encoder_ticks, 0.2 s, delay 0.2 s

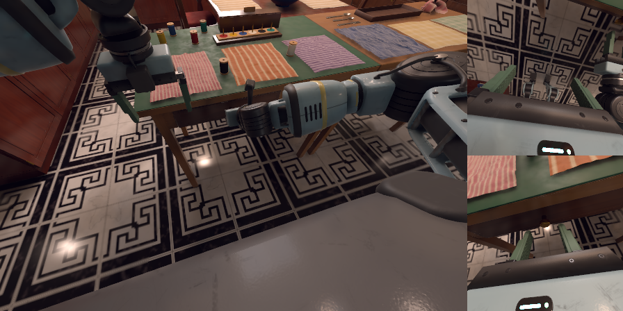R joints 124 37 -109 108 -158 66 -83, 655 -161 731, 82 0 -58, -1 -100 0, 53. L joints 139 18 -88 86 102 -96 69, 547 54 884, 0 0 -100, 0 -100 0, 110. Torso joints 244. Base. Camera 229 -21 1130, 52 -16 -84, -30 -96 0
3454,2467,809,3280,245,2801,1106,53,3635,2255,1042,3027,3205,953,2831,110,244,0,0,2048

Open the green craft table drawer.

3428,2443,806,3212,225,2761,1107,48,3635,2255,1042,3027,3205,953,2831,110,244,0,0,2048
